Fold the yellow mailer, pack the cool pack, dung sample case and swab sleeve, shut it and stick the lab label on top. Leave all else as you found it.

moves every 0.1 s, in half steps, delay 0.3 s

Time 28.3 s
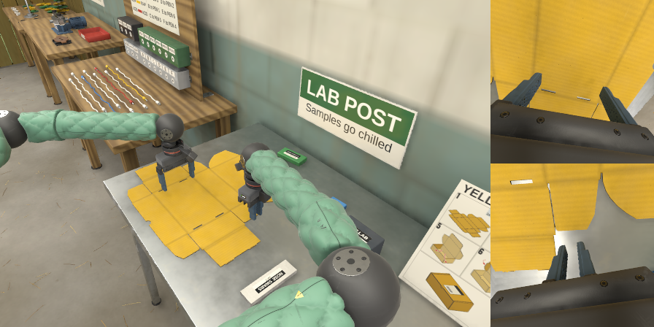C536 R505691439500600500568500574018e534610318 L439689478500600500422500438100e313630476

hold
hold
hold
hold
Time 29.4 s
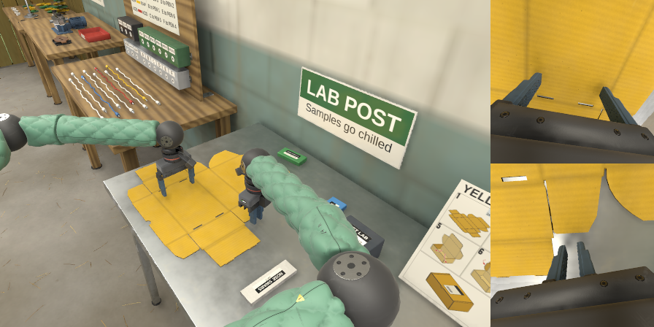C536 R505695439500600500568500574018e534612318 L438694478500600500421500439100e312633476

R501504502 L504524500
R501506502 L504526500
R500506500 L501518497
L501518497
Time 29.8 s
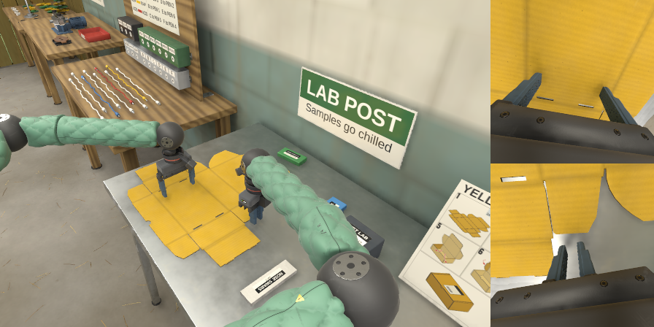C536 R505695439500600500568500574018e534612318 L439696479500600500421500439100e312633476

L499522498
L499524498
hold
hold
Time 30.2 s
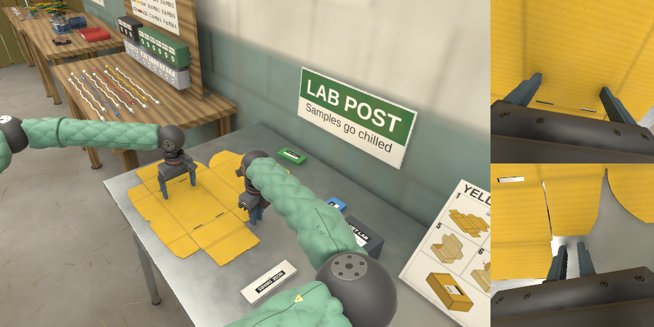C536 R505696439500600500568500574018e534613319 L439698479500600500421500439100e313635476

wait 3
R499504503
R498510505 L501522497
R496508506
R494500507e492502518
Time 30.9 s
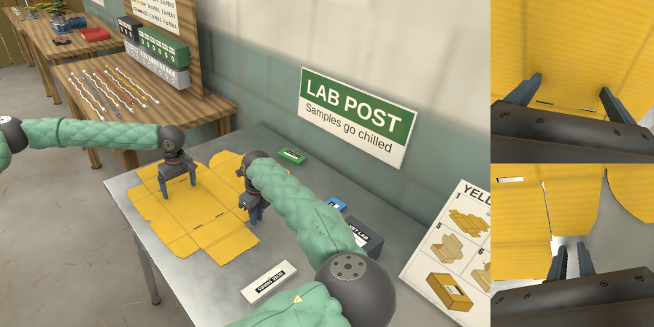C536 R505696440500600500568500574018e534613319 L439698479500600500421500439100e313635476

R492500507
R493498509500502500500
R494498507503510497500
R491494505507520495500
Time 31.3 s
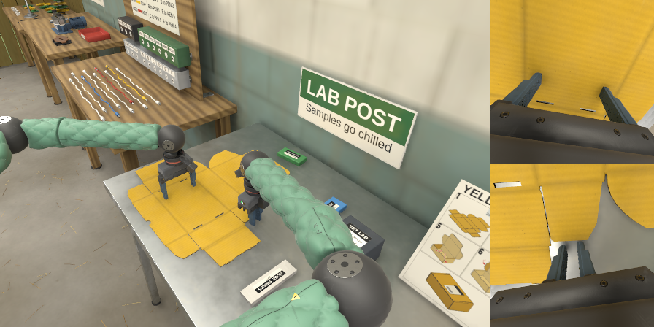C536 R504698441500600500568500574018e533614321 L439698479500600500421500439100e313635476

R491494503510528492500 L500522496
R490492502513530489500
R490484502513522489500
R489474504512512491500e494482502
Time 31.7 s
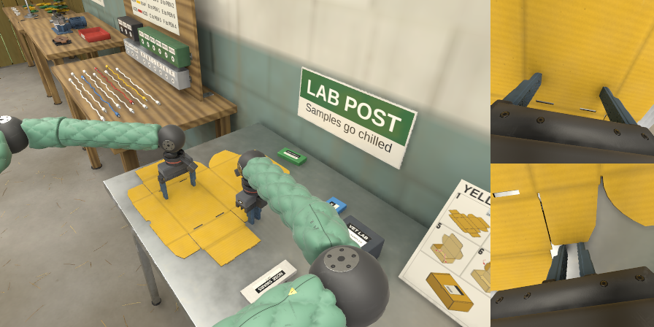C536 R504698442503600501574497568018e532612322 L439698479500600500421500439100e313635476

R487462511508506497500e491482510
R481454518504502500500e487486518
R472452529e483490528
R463452539500500504500e477496541
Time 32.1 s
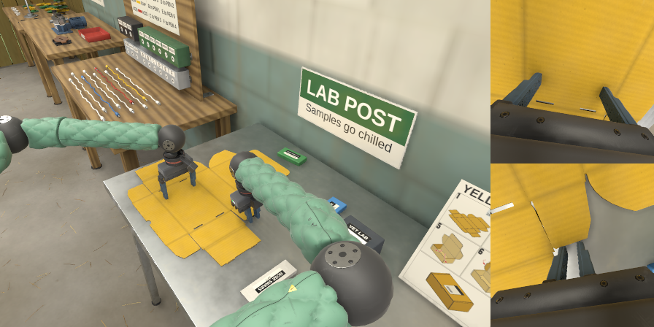C536 R503695442512599508583486554017e532608321 L439698479500600500421500439100e313635476

R455460551495496510500e470510558
R448474562491492516500e462520571
R449490564491490516500e458530577
R449502564490488514500e453538581
